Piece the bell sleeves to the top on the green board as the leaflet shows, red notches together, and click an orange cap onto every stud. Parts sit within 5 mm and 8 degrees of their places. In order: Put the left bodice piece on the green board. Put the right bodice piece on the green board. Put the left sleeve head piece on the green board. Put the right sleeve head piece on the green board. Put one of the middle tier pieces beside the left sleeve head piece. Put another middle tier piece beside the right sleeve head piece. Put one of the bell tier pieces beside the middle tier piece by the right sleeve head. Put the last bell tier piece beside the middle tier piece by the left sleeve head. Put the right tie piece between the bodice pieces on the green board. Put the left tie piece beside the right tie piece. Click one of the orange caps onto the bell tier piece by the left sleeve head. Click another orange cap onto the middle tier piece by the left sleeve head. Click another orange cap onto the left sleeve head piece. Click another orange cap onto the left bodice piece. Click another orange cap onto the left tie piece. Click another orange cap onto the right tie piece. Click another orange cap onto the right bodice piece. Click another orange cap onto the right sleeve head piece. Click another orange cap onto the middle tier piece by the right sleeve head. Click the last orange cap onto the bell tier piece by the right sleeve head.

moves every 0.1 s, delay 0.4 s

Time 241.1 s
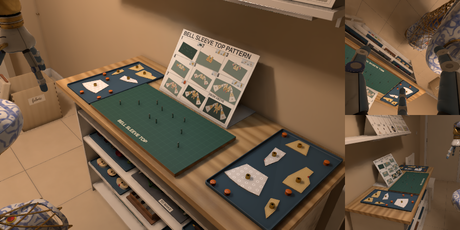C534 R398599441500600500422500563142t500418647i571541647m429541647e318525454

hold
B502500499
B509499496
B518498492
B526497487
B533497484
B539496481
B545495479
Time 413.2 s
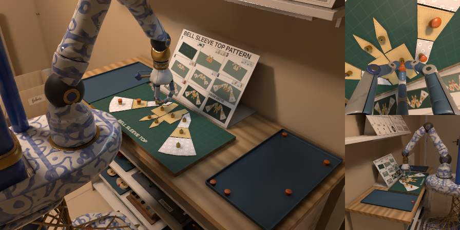C534 R489661512500600500534500594012t500486646i512507646m488507645e455537471

R500502499
R500503499
R500504500
R500504500
R500505500
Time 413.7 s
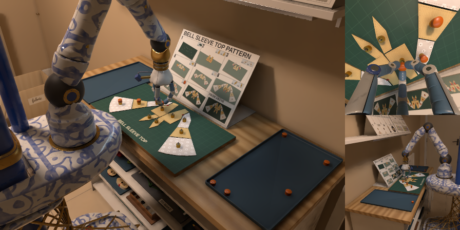C534 R489661512500600500534500594012t500486646i512507646m488507645e455537471

R500505500
R500506500
R500506500
R500506500
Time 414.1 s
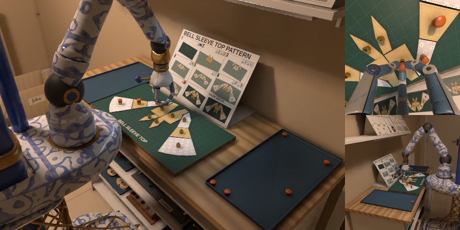C534 R489663512500600500535500594012t500486646i512507646m488507645e456537472

R500505499
R500506499
hold
Ri482488488
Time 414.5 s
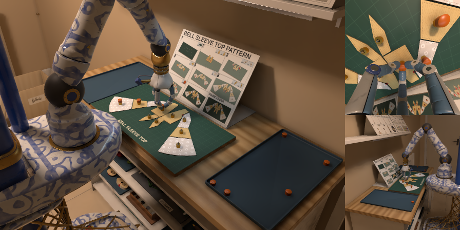C534 R489665512500600500535500594012t500486646i512507646m488507645e457538473

R499501500
R499498500
R499495500
R500494500
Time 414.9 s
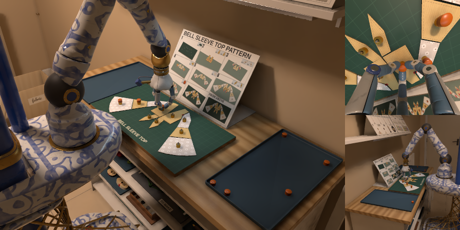C534 R489666512500600500535500594011t500486645i512507646m489506645e457539473

R500495500
hold
hold
R500497500t500508497i490494495m509495495
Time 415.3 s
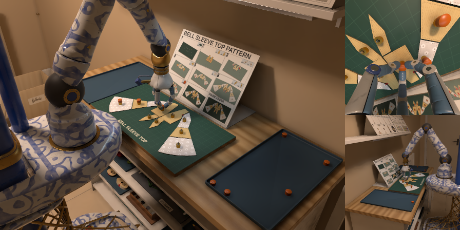C534 R489665512500600500535500594012t500486646i512507646m488507646e457538473

R500498500t500500499i499500500m501500500
R500497500t500499500i501500500m499500500
R499496500t500499499i501501499m499501499
R499493499t500499499i502501499m499501499
R500490499t500498500m498501500
R500485500i503502500m497502500
R498481501t500497501m497502501
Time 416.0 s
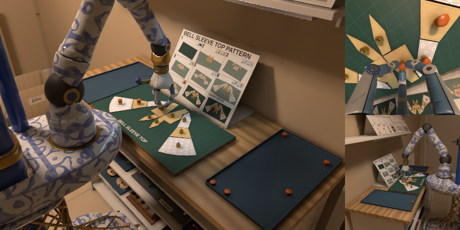C534 R489664512500600500535500594016t500484646i514508646m486508646e456538472

R491485504500498500500i502501501
R482492508500497500500
R467498515499495500500m499501500
R453500521499493500500t500499500
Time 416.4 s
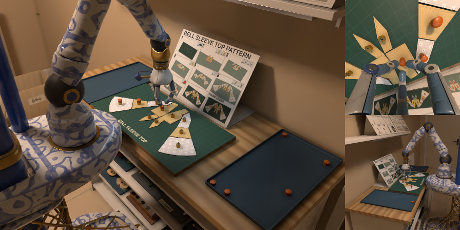C534 R489659512500600500535500594020t500482646i516509646m485509646e454536471

R445500525500492500500
R441500527500491501500
R439500528500491501500
R439500528500491501500
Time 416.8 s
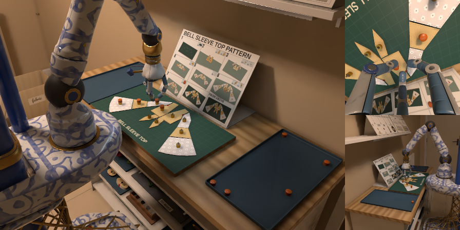C534 R479656517501600500529500596024t500480646i517510647m483510647e449534470

R440500527501491500500
R440500527501491501500
R440500527500491501500
R440500528500491501500
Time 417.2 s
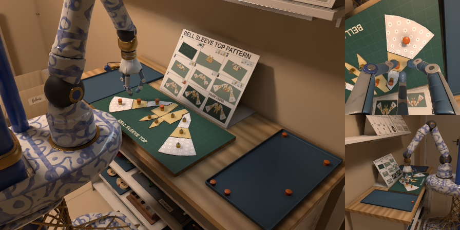C534 R454656528501600499517501599025t500479646i518510647m483510647e441533475

R440500528501491501500
R440500527501491501500
R442502526501491500500
R447504524500492500500
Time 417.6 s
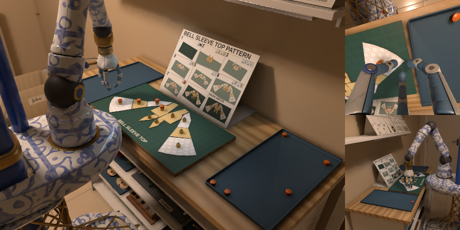C534 R430656540501600499504501600025t500479646i518510647m482510647e434535482

R459509518500494501500
R471512513501496501500
R486510506
R495506502501499500500
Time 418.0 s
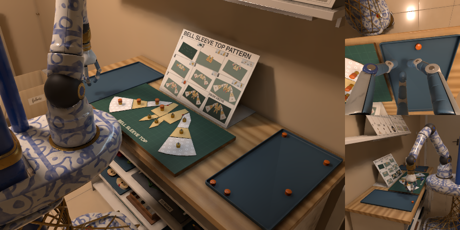C534 R403657552501600499490501600025t500479646i518510647m482510647e424541494

R500503500
hold
hold
hold
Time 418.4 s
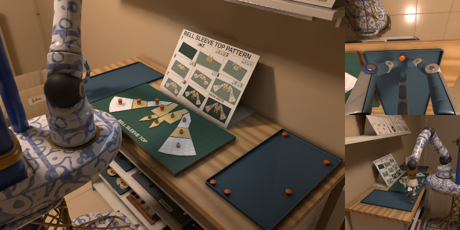C534 R395661556501600500486500599025t500479646i518510647m483511647e420545499

hold
R496502497
R493504493
R491508491
R491511492
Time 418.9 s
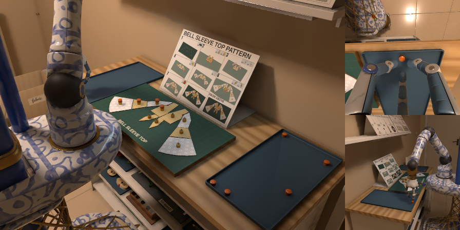C534 R395661556500600500486500599025t500479646i518510647m483511647e420545499

R493513495
R497513497
R499510499
R500506500
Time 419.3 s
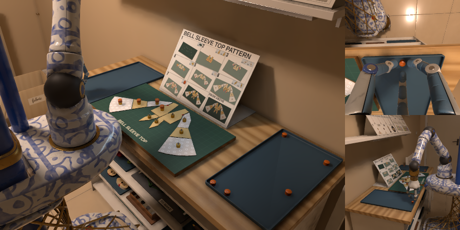C534 R391665553500600500486500599025t500479646i518510647m483511647e418546500

R502503502
R504501503
R505501504
R505500504m497501502
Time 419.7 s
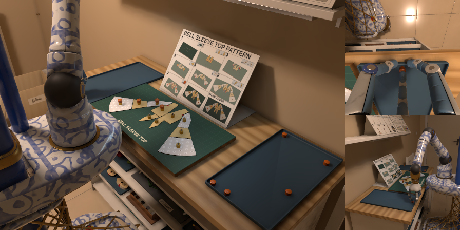C534 R391669552500600500486500599024t500479646i518510647m483510646e417548502

R504497503
R502494502m496502502
R504491503m498501501
R508489506
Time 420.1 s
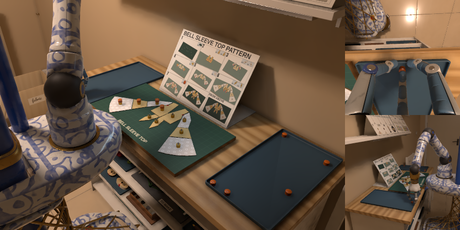C534 R392669553500600500486500599023t500479646i518510647m485509645e418548502

R511491508m501500499
R510494507
R506497504
hold
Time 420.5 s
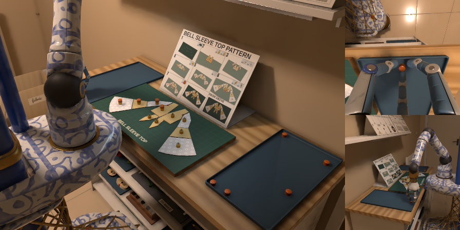C534 R394666555500600500486500599025t500479646i518510647m481511647e420547501

hold
hold
R500503500
R499507499
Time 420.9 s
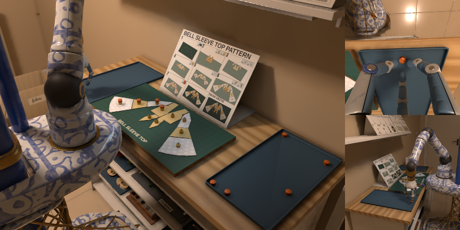C534 R397664557500600500486500599025t500479646i518510647m482510646e421547501

R499510499
R500512499
R501513500
R500513500
R500510500
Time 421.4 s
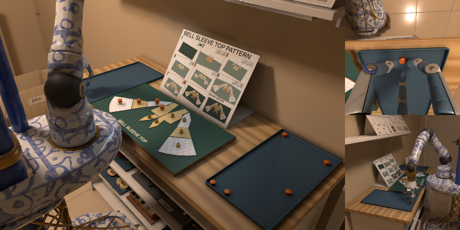C534 R397666557500600500486500599025t500479646i518510647m482510646e421548502

R500506500
R500503500
Ri501501500
hold
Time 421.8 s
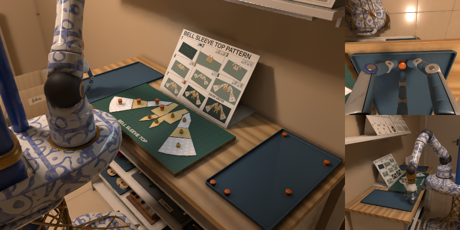C534 R397672557500600500486500599025t500479646i518510647m482510646e420551505

hold
Rt500504501i497499501m503498501
hold
Rt500504500i497498500m504497500
Rt500505500i495497500m505497500
Rt500505500m505497500
Rt500501500i499500500m501499500
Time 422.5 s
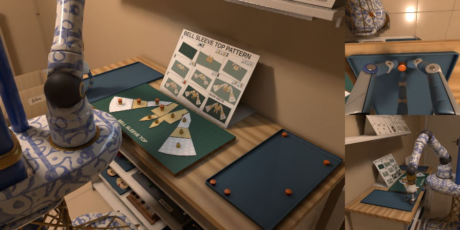C534 R397672557500600500486500599024t500480646i517510646m483510646e420551505

Rt500505497i492496496m508495495
Rt500511493i485492490m516491490
Rt500516491i480489487m520488486
Ri481489488m519489487
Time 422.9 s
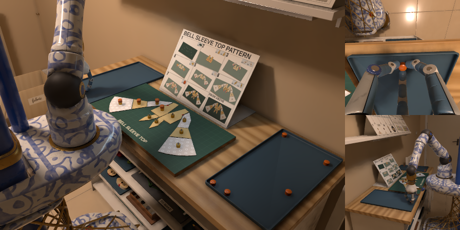C534 R397672557500600500486500599015t500485647i514508647m487508648e420551505

R500499500t500514493m519490488
R500494500
R500484499
R501473499
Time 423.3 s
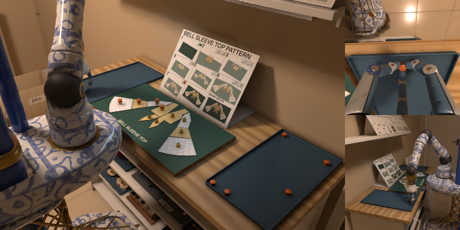C534 R397672557500600500486500599012t500486646i512507646m488506646e420551505

R506468495e511483483
R516469489e514481478
R529476479
R542487469
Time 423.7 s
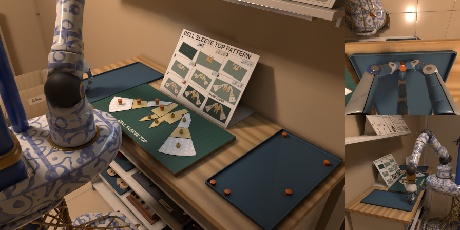C534 R397668557500600500486500599012t500486646i512507646m488506646e421548502

R552495463
R557499460
R558500459499500500500
R557500459
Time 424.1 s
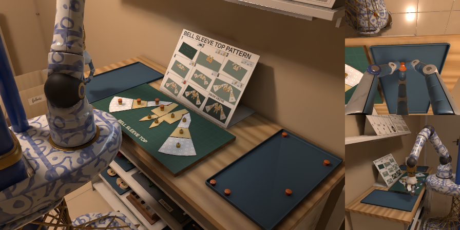C534 R405657550500600501486499599012t500486646i512507646m488506646e427539491

R557500459
R557500458
R557500459
R559500459499500500500
